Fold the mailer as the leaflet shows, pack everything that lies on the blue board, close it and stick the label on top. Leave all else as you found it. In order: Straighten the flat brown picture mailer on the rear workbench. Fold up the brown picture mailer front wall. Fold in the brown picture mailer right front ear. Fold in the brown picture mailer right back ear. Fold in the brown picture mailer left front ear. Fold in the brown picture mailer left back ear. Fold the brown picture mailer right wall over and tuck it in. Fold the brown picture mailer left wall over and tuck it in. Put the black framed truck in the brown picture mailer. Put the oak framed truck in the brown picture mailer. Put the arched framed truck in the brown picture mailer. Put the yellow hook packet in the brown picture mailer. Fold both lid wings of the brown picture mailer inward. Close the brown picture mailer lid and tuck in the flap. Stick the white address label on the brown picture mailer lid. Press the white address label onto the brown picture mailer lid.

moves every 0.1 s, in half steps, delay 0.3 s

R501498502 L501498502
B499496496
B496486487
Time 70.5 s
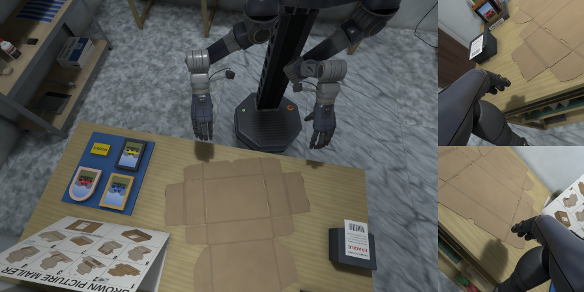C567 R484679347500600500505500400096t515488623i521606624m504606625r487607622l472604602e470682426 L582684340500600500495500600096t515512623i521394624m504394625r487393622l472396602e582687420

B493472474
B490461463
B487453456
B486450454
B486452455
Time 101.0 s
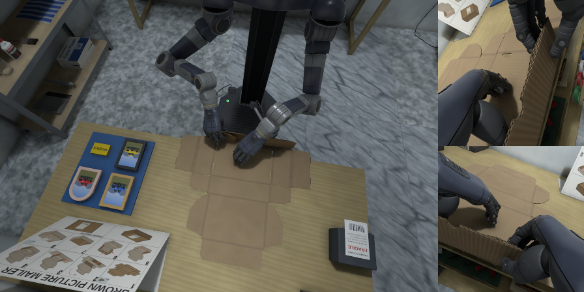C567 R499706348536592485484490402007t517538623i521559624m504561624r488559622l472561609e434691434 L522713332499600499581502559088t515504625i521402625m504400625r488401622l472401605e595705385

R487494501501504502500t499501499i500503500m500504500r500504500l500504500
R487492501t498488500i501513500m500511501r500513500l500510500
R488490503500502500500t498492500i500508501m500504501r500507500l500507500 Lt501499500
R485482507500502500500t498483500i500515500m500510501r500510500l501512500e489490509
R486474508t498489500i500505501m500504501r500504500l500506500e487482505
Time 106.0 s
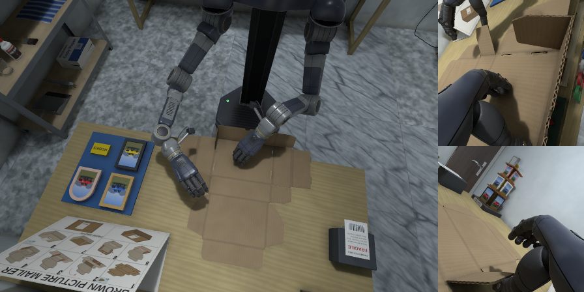C567 R480696292537579451547439437067t516505624i521588625m504588625r488589622l472591609e450685406 L522713332499600499581502558089t515505624i521402625m504402625r488401622l472401605e595705385

R564524487509500507500
R558538488510500508500 Lm499499501
R548550490509500507500 L502514503
R535554493508500505500 Lt500497501
R520536498
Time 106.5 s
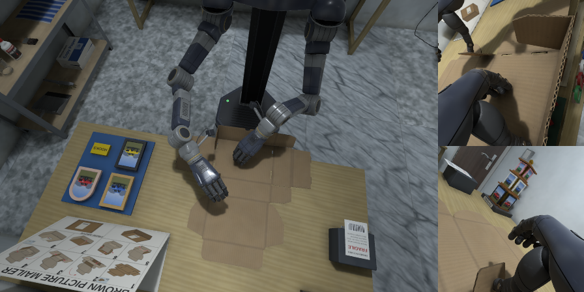C567 R496697288532585458551447432067t515505624i521588625m504588625r488589622l472591609e454681401 L522713332499600499581501559089t515505624i521402625m504402625r488401622l472401605e595705386

R503508501
R483482506496500498500
R461450509491500493500 Lt501498501
R440436513488500491500e462496523 Lt501498500
R429444517488500491500t500499500e462496523
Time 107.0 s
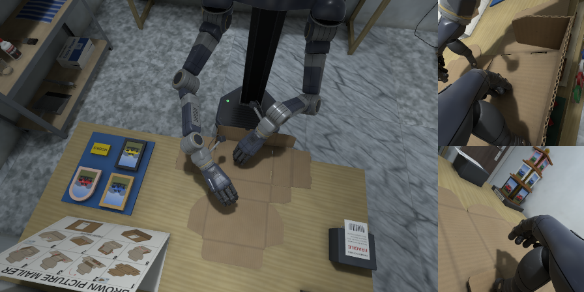C567 R503705287528588463553453430065t514507624i521588625m504588625r488589622l472591609e458681399 L522713333499600499581501559088t514504625i521402625m504401625r488401622l472401605e595705386

R421452517491500493500
R424454517494500494500
R436446522495500496500
R452442524
R474462518 Lm500499501
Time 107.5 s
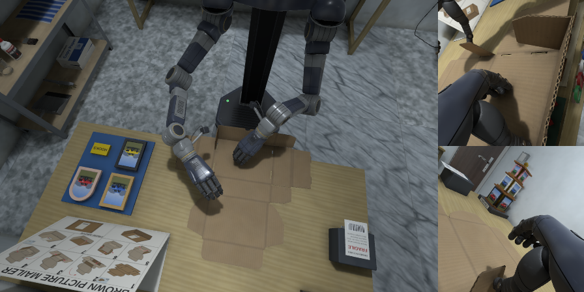C567 R488692290534583455550444434066t516506624i521588625m504588625r488589622l472591609e450681404 L522713332499600499581502559088t515505624i521402625m504401625r488401622l472401605e595705386

R492486507
Lt502498501
hold
R500502507t499496500i500504500m500504500r500503500l500503499
R489512539497506499500t499487500i500512500m500512500r500511500l500510496e475530543
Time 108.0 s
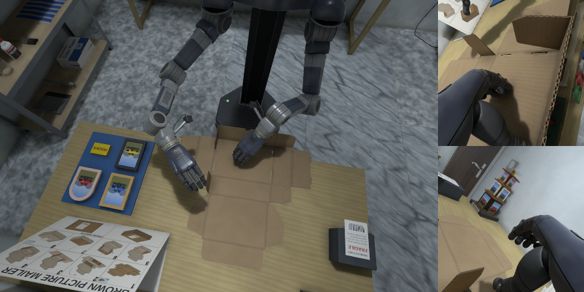C567 R476681295535581453549441435067t516506624i521588625m504588625r488589622l472591609e445678407 L522713332499600499581502559088t515505624i521402625m504401625r488401622l472401605e595705386

R475522575495512499500t500483499i500517499m500518500r500517500l500513494e459556583
R472526594493514497500t500486499l500509495e466566599 Lt501498500
R475524594495514496500l500505497e481566600
R477526593495514496500e493562597
R474526593493514497500l500501500e506560599
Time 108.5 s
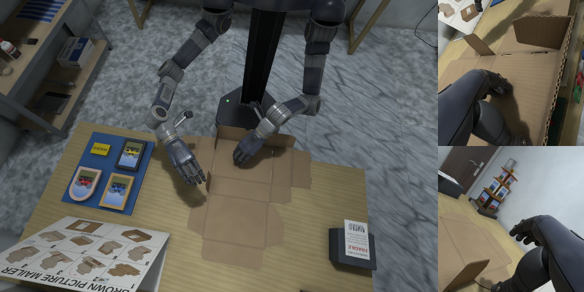C567 R473683303533580450545440434090t515494624i521600625m504599626r488600622l472599605e440684416 L522713332499600499581502558088t515505625i521402625m504402625r488401622l472401605e595705385

R474526593493514497500e519560598
R474526593496514498500
R474528593496512498500
R473528591496512498500
R473530591496512498500
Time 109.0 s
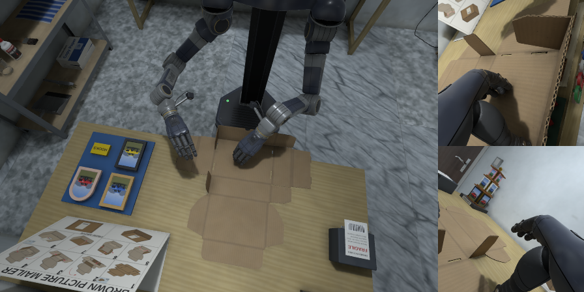C567 R465691331527575439532433433096t515488623i521606624m504606625r488606622l472604602e441706450 L522713332499600499581502558089t515505624i521402625m504402625r488401622l472401605e595705385

R476532592496512498500e593550570
R479538590496512498500e620552545
R484546586497510499500e653552502
R493558579e666540461
R502572566502502499500
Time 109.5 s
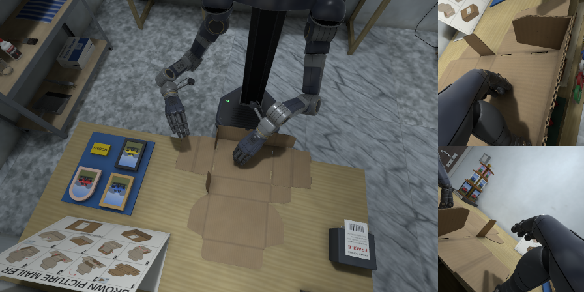C567 R458697353522571433523429433096t515488623i521606624m504606625r488606622l472604602e459718467 L522713332499600499581502558089t515505624i521402625m504402625r488401622l472401605e595705385

R509586546499500498500
R507594524496502498500e586494469
R507600500495504499500e552492494 Lm500499501
R506596483493506497500e529494506
R501562471492510498500
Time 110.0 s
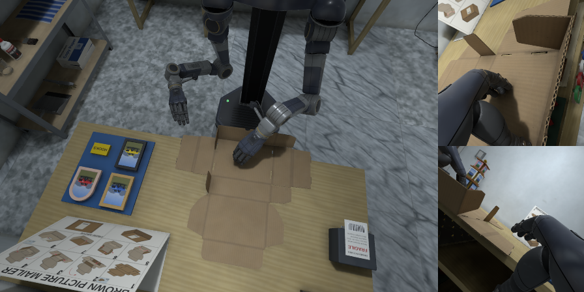C567 R456716373518567428517426435096t515488623i521606624m504606625r488606622l472604602e505726458 L522713332499600499581502558088t515505624i521402625m504401625r488401622l472401605e595705385

R502524464493514500500
R502506461493516500500 Lt502498501
R503498463492516498500
R500472477
R500444493498498501500
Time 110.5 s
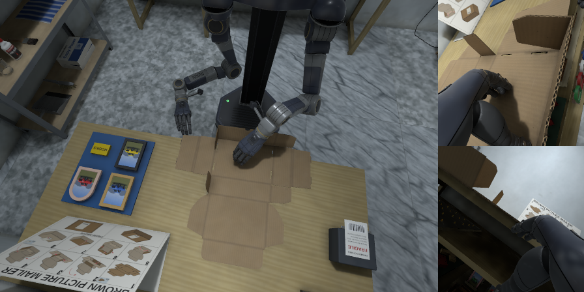C567 R457732367513562423510422439096t515488623i521606624m504606625r488606622l472604602e510725459 L522713332499600499581502559088t515505624i521402625m504401625r488401622l472401605e595705386

R495434499504484502500
R492436498507470500500t500501500m500500499
R492440495510464501500 Lt501499500m499499500
R498444492511462503500t500502501i500498501m499499500r500499500l500499501
R509446488508462505500
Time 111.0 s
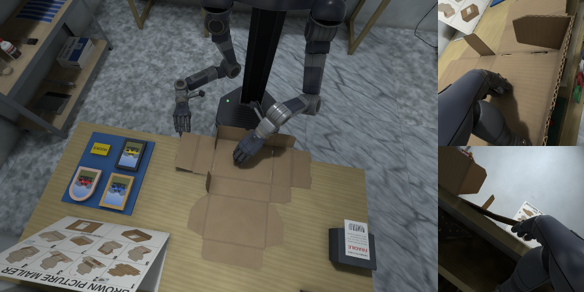C567 R456721362514561422511421440096t515488623i521606624m504605626r488606622l472604602e499726461 L522713332499600499581502558088t515504625i521402625m504401625r488401622l472401605e595705385

R514448485504462502500t500502501i500497501m500498500r500497500l500498501e380474495
R521448480503462501500
R525450476498462501500t500503501i500499500m500497500r500497500l500499500
R533454473494462501500t500507502m500500501 Lm500498501
R536462471490464503500t500513502i500499500m500498500r500497500l499500500
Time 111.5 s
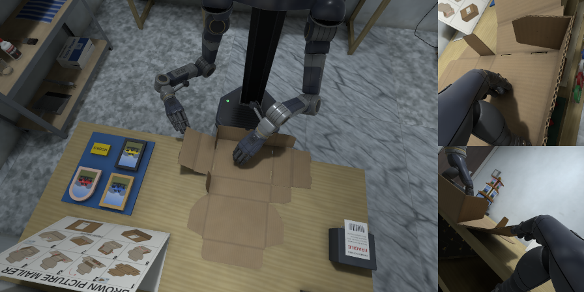C567 R458707359536567435532425442096t515490624i521602626m503604625r488605622l472602604e471723461 L522713332499600499581501558089t515505624i521402625m504402625r488401622l472401605e595705385

R543468470489464504500t500518502i500498500m500497500
R545470471488464503500t500513502r500497500l499501500
R551474469489466502500t500512500i500499500m500496500
R547478474489474502500t500486498i501508498m500501500r500501500l500503499 Lt502499500
R506480494497496499500i501513496e488488491
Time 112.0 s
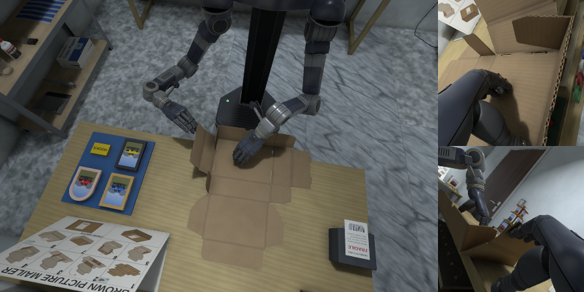C567 R467696352556565448552424461078t515503626i520593628m504600625r488600622l473597606e451713450 L522713332499600499581501558089t515505624i521402625m504402625r488401622l472401605e595705385

R460478519506518499500i501515495e487498529
R444462527507522500500i501514495
R451452520506516499500i501511495 Lm499498501
R473468509i501507496 Lm500498502
R492490502i500499500
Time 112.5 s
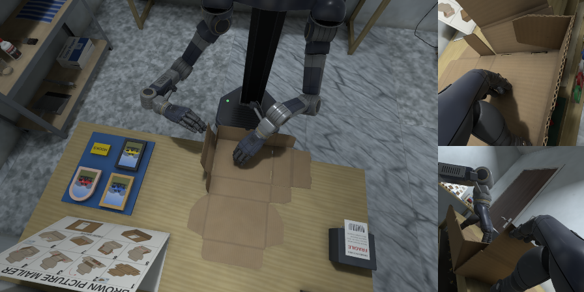C567 R471689350561563453557423471087t515496625i521595627m504600625r488601622l473599605e446708444 L522713332499600499581502558089t515505624i521402625m504402625r488401622l472401605e595705385

Ri500496502
hold
L502508503t502502500i500496500m500493500r500497500l500497499
L502474503t502503500e499478479
L501432502t501502500m500492500
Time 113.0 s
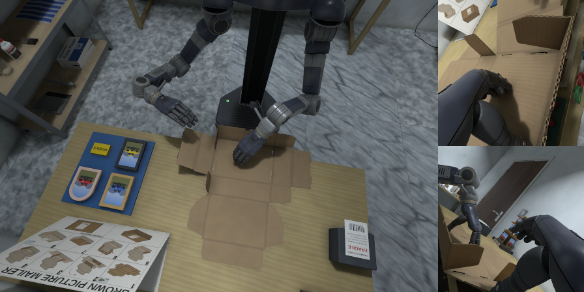C567 R464683352559564450554423465092t515494625i521603625m504600625r488601622l473598605e443706446 L522713332499600498581502558089t515505624i521402625m504402626r488401622l472401605e595705386

L504402500502500499500t499501500m500499499
L509400507503498501500t498494500i500503500m500502499r500504500l500504502
L533420520506490506500t498487500i500510500m500511499r500512500l500511504
R505492501501500502500i500499500r500498500l500501500 L561446531508482509500t499487500i500511500m500512500r500512500l500511504
R515462498505502504500t500504501i500498501m500499500 L581472538510476513500t500490500i500510500m500512500r500512500
